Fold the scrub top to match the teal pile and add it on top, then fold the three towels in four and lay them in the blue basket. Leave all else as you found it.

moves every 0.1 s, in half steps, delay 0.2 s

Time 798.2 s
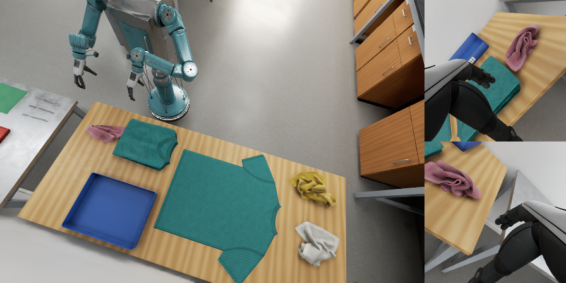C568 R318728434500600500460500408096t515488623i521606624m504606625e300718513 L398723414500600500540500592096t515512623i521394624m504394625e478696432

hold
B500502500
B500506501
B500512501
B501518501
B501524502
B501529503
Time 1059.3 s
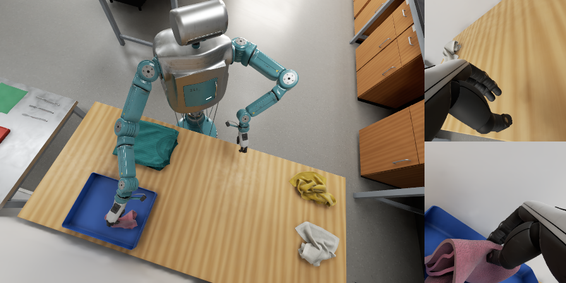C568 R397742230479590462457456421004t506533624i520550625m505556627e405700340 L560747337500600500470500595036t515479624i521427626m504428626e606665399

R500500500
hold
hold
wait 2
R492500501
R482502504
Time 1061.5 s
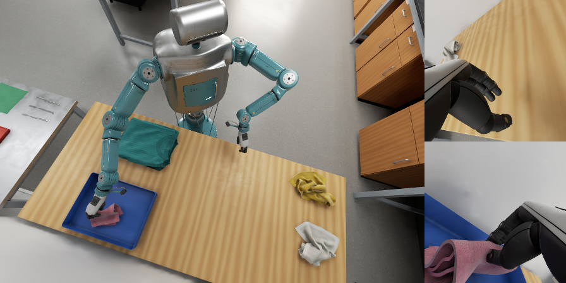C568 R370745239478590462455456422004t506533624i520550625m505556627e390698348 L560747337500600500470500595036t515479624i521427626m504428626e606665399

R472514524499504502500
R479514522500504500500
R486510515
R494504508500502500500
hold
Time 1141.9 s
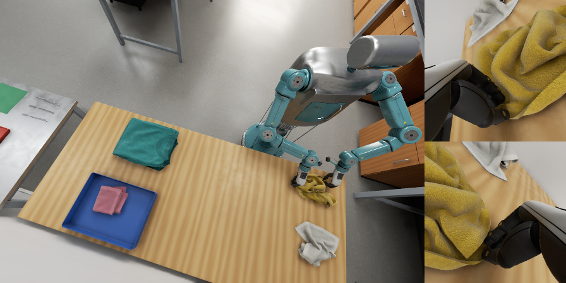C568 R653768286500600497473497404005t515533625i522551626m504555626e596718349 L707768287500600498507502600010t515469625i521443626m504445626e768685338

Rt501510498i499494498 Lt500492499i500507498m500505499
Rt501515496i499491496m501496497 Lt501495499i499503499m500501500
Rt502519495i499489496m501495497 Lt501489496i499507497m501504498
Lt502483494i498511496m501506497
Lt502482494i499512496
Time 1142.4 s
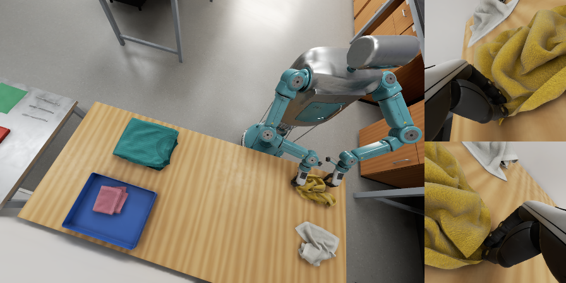C568 R653768286500600497473497404003t515533625i522550626m504552626e596718349 L707768287500600498507502600001t515465625i521448626m503450626e768685338

Ri497488495
R500504500 L502504501
R500492500 L502492501
R498476499i499487495 L502476501e505480496
R498456499502500501500m500494497 L500456500e511468496
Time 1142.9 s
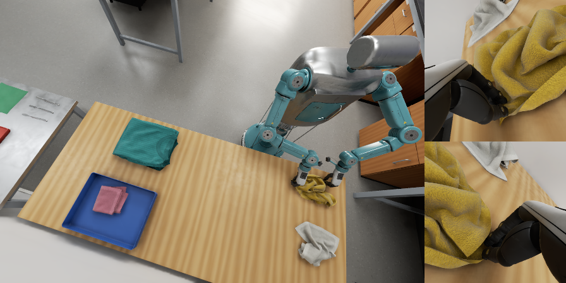C568 R653768287500600497473497404002t515534625i520551626m504552626e596718349 L707768287500600498507502600000t515465625i522450625m504451625e768685338

R500440500 L500440500e515462496
R500434500 L500436500e514462498
R500434500501498498500 L500434500e513460500
R499436502503496500500 L499434502500498500500e510462500
R496436505502494501500 L496436505503498500500e508464499
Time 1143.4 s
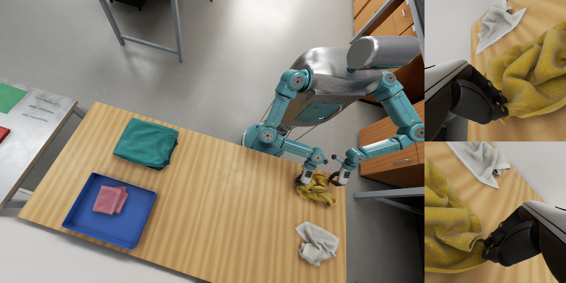C568 R653754286499600498473498404002t515534625i521550625m503552626e595715346 L707755287500600498507502600000t515465625i522450625m504451625e771677337

R495436506500492500500 L497438508503498500500e510462500
R496438509503492500500 L497436508
R496436509502494501500 L494436511500496500500
R494436511502494501500 L495436514
R493438512500494500500 L495436514503498500500
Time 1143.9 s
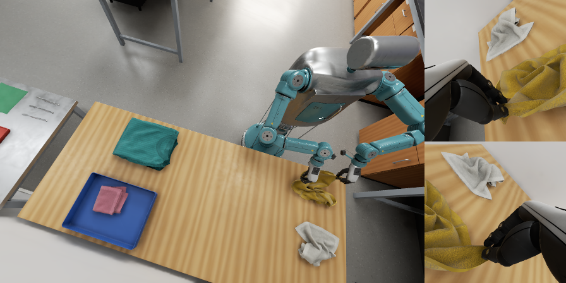C568 R652737288500600499479499402002t515534625i521550625m503552626e593710342 L706737289500600499505501600000t515465625i522450625m504451625e774667338

R493438512500494500500e493474482 L495438514503498500500e503460502
R494438511503494500500e497470480 L495438514e500460503
R496436512503494500500e498470479 L495436514501498498500e502462504
R498436513500492500500e492458477 L495436514e502464504
R495438514500492500500e485444474 L495438514500498500500e501466506
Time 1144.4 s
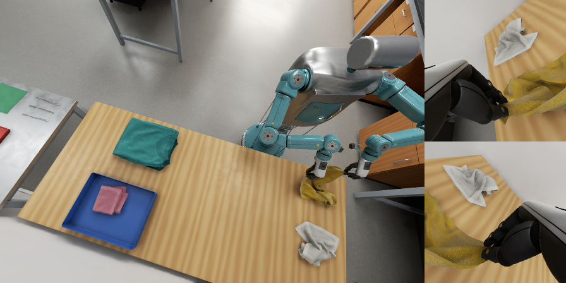C568 R650720292500600500485500401002t515534625i521550625m503552626e591704338 L705720293500600500503500600000t515465625i522450625m504451625e775658339

R493436512502494501500e482438474 L496436515e501466506
R495438514502494501500e481432476 L496438515500498500500e500466507
R496436515500494500500t501518494e478428479 L496438515502496501500
R497436518501492498500e480430483 L495438516
R494436518501492498500e484434488 L497438518501498498500
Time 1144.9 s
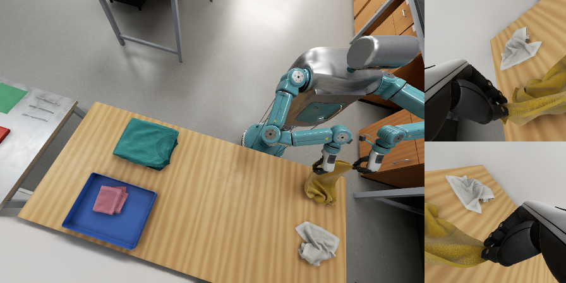C568 R649702295500600500491500400002t515534625i521550625m503552626e587689331 L704702297500600499501501600000t515465625i522450625m504451625e775648340

R495438516500492500500e489434492 L497438518
R497438518502494501500e485430494 L497436518500498500500
R497438520502494501500e484426498 L497438518
R496438519500492500500e482424504 L497438518500498500500
R496440519500492500500e481426508 L496440519
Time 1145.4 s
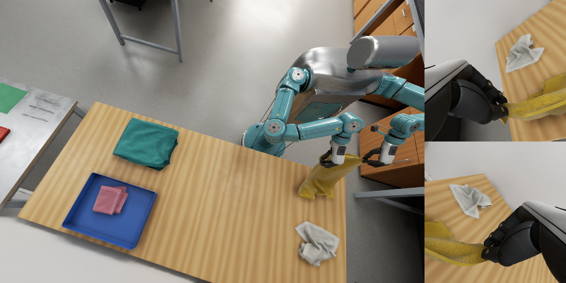C568 R648685300500600500498500400002t515534625i521550625m504552626e583670328 L703685302500600500499500600000t515465625i522451625m504451625e775639343

R496452515e486440509 L497452518501498498500
R499464512501496498500e490454510 L499464512
R501482506e495474506 L499482504
R499494502e498490503
L501500498
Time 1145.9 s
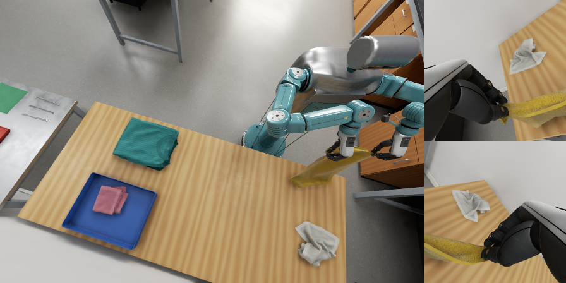C568 R647672305500600500503500400002t516534625i521550625m504551626e579653330 L702672306500600500497500600000t515465625i522451625m504451625e773632345

hold
hold
hold
hold
hold
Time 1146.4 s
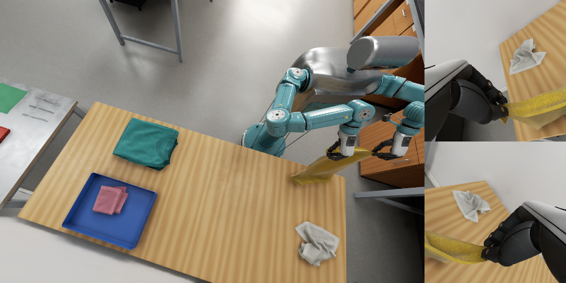C568 R647672305500600500503500400002t516534625i521550625m504551626e578652330 L702672306500600500497500600000t515465625i522451625m504451625e773631345

hold
hold
hold
hold
hold
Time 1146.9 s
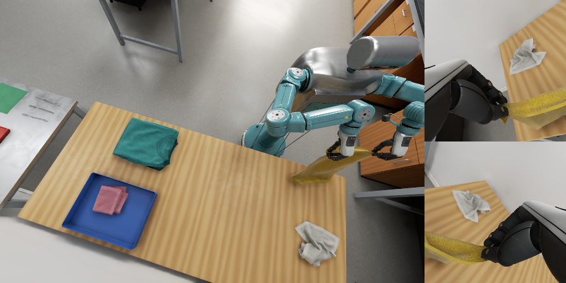C568 R647672305500600500503500400002t516534625i521550625m504551626e578652330 L702672306500600500497500600000t515465625i522451625m504451625e773631345

hold
hold
B500499500
B499495498
R500500500 B498488495
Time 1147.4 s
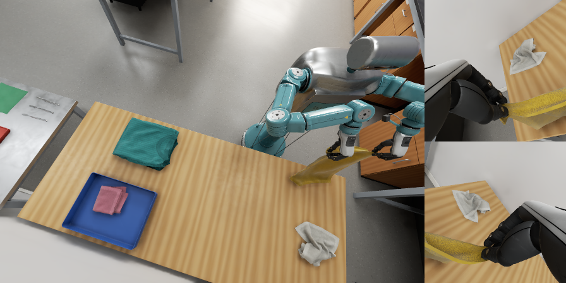C568 R647672305500600500503500400002t516534625i521550625m504551626e578652330 L702672306500600500497500600000t515465625i522451625m504451625e773631345

B496479493
B495471490
B494464487
B492458485
B491452483
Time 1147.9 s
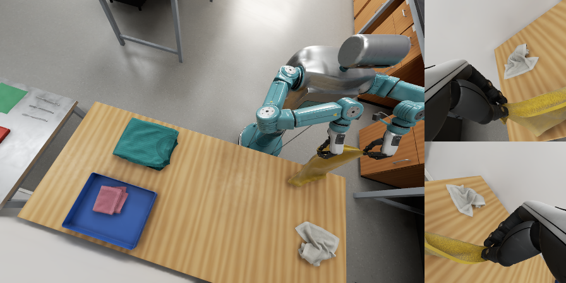C568 R634672307500600500500500400002t516534625i521550625m504551626e568652334 L689672307500600500500500600000t515465625i522451625m504451625e763631344

B490447481
B489442479
B489438478
B488436477
B487434476
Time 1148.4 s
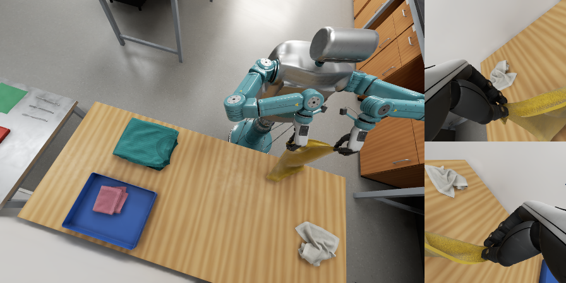C568 R596672315500600500493500400002t515534625i521550625m504551626e535652346 L651672311500600500507500600000t515465625i522451625m504452625e730631343

B487433476
B487434476
B488435476
Lm501505498 B488436477
B489439479
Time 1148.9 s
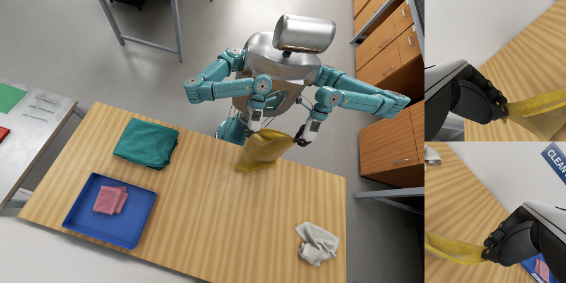C568 R550672330500600500484500401002t515534625i521550625m504551626e492652366 L604672321500600500517500599000t515465625i522450625m504452625e686631345

B489444480
B490449481
B491454483
B493460486
B494467488
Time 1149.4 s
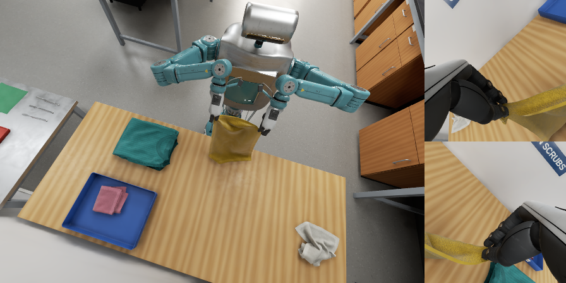C568 R512672346500600500476500403002t515534625i521550625m504551626e455652387 L565672332501600500525500597000t516465625i522450625m505452626e647631350

B496474491
B497482493
B498490496
hold
hold
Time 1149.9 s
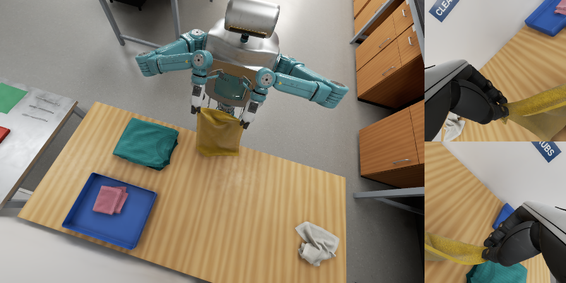C568 R494672354501600500472500404002t515534625i521550625m504551626e437652399 L546672339501600500528500596000t516465625i522450625m505452626e627631354

hold
hold
hold
hold
hold
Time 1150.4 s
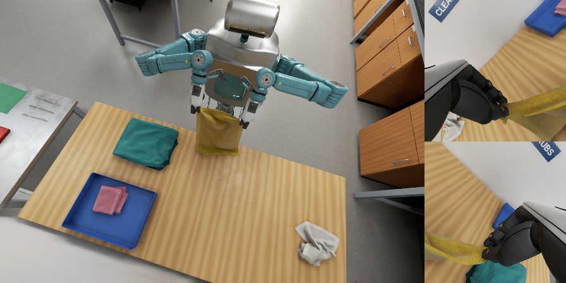C568 R494672354500600500472500404002t515534625i521550625m504551626e436652400 L547672339500600500528500596000t516465625i522450625m505452626e626631354

hold
hold
hold
hold
hold
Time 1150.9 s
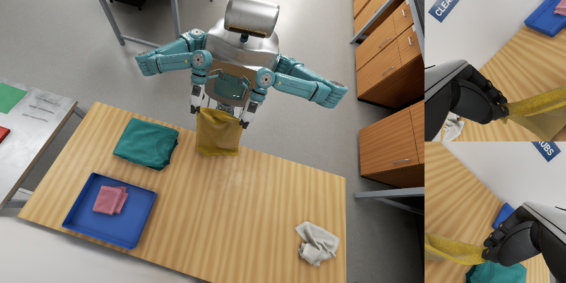C568 R494672354500600500472500404002t515534625i521550625m504551626e436652400 L547672339500600500528500596000t516465625i522450625m505452626e626631354

hold
hold
hold
hold
hold
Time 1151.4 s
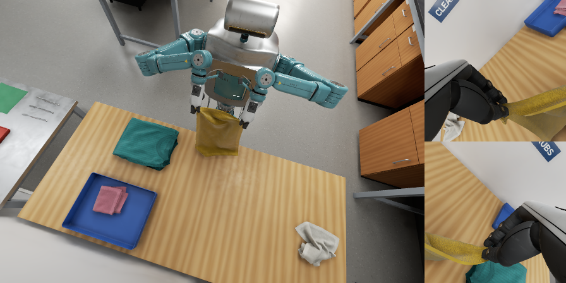C568 R494672354500600500472500404002t515534625i521550625m504551626e436652400 L547672339500600500528500596000t516465625i522450625m505452626e626631354

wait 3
R502492501500498500500 L503492500500502500500
R503484502500494500500e498482506 L506482502500504500500
R506472502500492500500e497464510 L508472503500508500500
R506466502500490500500e498456516 L510466503500510500500
R506464502500488500500e496456519 L513464502500512500500
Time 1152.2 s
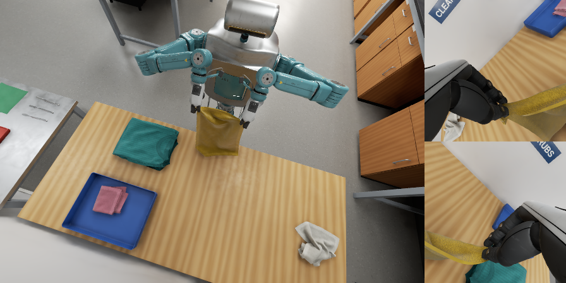C568 R494671354500600500474500403002t515534625i521550625m504551626e436650400 L547670339500600500530500596000t516465625i522450625m505452626e627631355

R506460502500488500500e497460518 L512462504500512500500
R508462503500488500500e501462516 L512462504500510500500
R508464503498488499500e504470511 L510464503500510500500
R506472502500490500500 L509470502502508501500
R504478501500494500500 L507478500500506500500
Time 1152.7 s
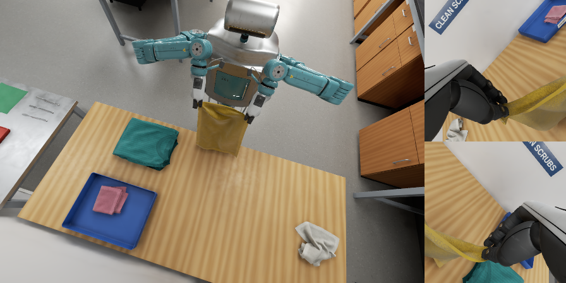C568 R496661355500600500484500401002t515534625i521550625m504551626e436639405 L550661340500600500539500592000t516465625i522450625m505452626e631629357

R503488500500496500500
hold
hold
hold
L500500500
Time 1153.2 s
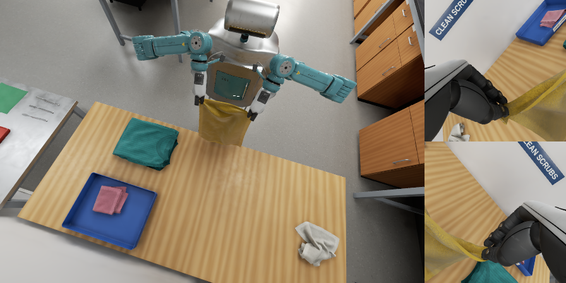C568 R497656355500600500490500400002t515534625i521550625m504551626e437636405 L552656340500600500543500590000t516465625i522450625m505452626e633628358

hold
hold
hold
hold
hold
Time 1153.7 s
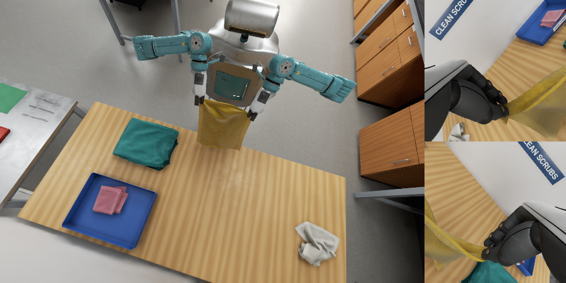C568 R497656355500600500490500401002t515534625i521550625m504551626e437636405 L552656340500600500543500590000t516465625i522450625m505452626e633628358

hold
hold
hold
hold
hold
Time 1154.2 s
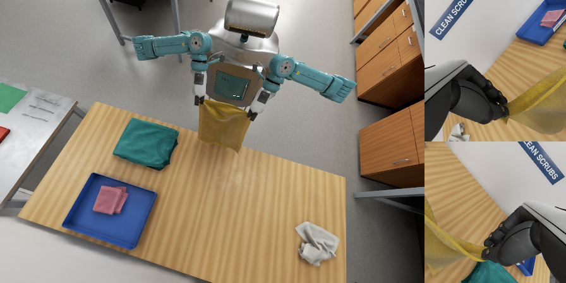C568 R497656355500600500490500401002t515534625i521550625m504551626e437636405 L552656340500600500543500590000t516465625i522450625m505452626e633628358

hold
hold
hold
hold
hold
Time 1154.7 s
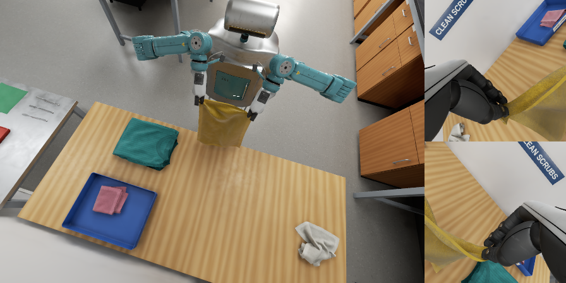C568 R497656355500600500490500401002t515534625i521550625m504551626e437636405 L552656340500600500543500590000t516465625i522450625m505452626e633628358

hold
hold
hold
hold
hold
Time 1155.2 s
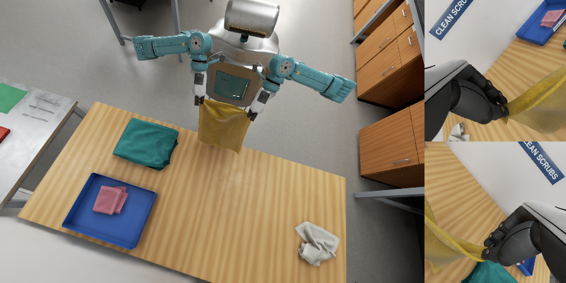C568 R497656355500600500490500401002t515534625i521550625m504551626e437636405 L552656340500600500543500590000t516465625i522450625m505452626e633628358

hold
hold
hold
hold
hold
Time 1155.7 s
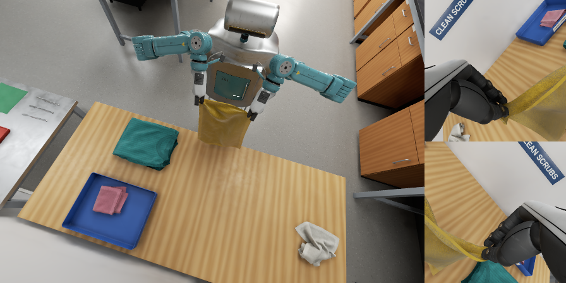C568 R497656355500600500490500401002t515534625i521550625m504551626e437636405 L552656340500600500543500590000t516465625i522450625m505452626e633628358

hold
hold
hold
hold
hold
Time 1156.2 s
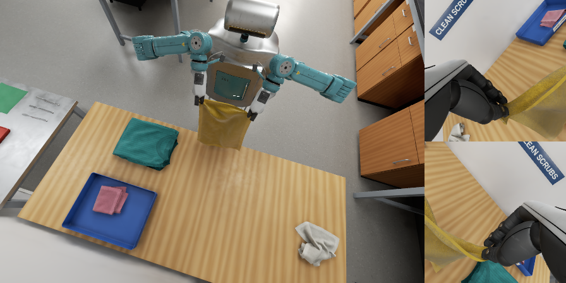C568 R497656355500600500490500401002t515534625i521550625m504551626e437636405 L552656340500600500543500590000t516465625i522450625m505452626e633628358

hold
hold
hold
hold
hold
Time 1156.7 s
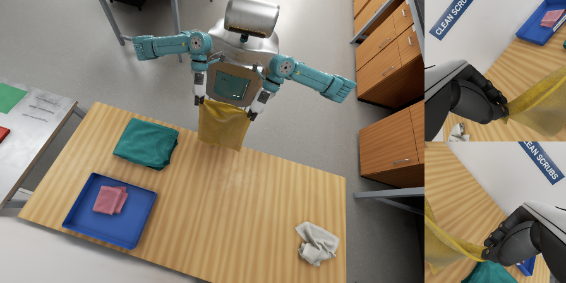C568 R497656355500600500490500401002t515534625i521550625m504551626e437636405 L552656340500600500543500590000t516465625i522450625m505452626e633628358

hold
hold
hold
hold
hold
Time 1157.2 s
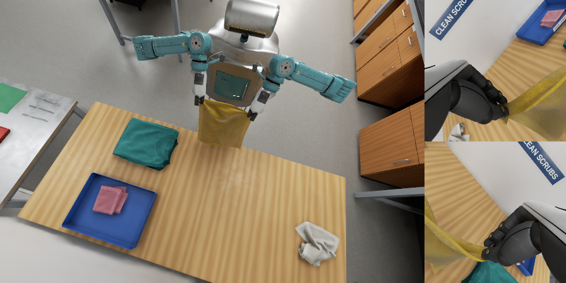C568 R497656355500600500490500401002t515534625i521550625m504551626e437636405 L552656340500600500543500590000t516465625i522450625m505452626e633628358

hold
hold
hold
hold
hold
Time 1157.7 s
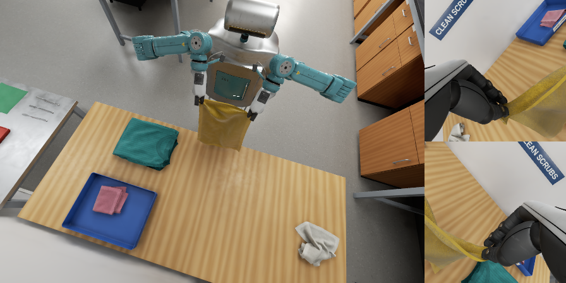C568 R497656355500600500490500401002t515534625i521550625m504551626e437636405 L552656340500600500543500590000t516465625i522450625m505452626e633628358

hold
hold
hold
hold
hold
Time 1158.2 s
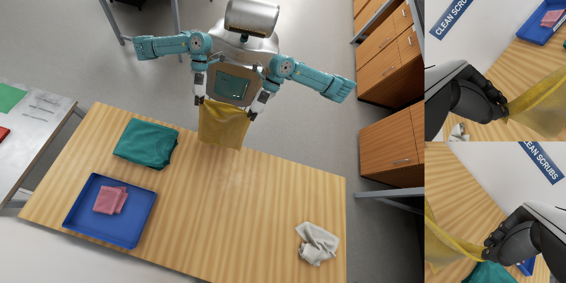C568 R497656355500600500490500401002t515534625i521550625m504551626e437636405 L552656340500600500543500590000t516465625i522450625m505452626e633628358

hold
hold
R497508490500502500500 L497508490
R493518482500504500500 L494518481500498500500
R487528470500504500500 L490528470500496500500
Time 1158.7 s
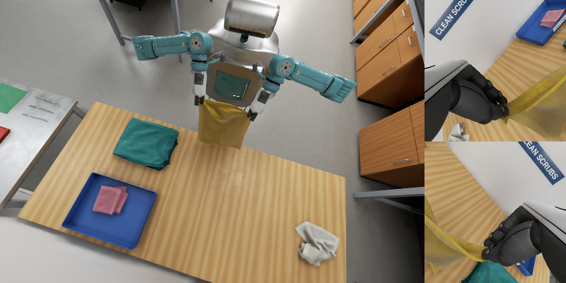C568 R497656355500600500490500401002t515534625i521550625m504551626e437636405 L552656340500600500543500590000t516465625i522450625m505452626e633628358

R484536461500504500500 L486534462500494500500
R484540458 L485538456
R485540456 L485538456
R487538458 L487540458
R485538459 L487540458
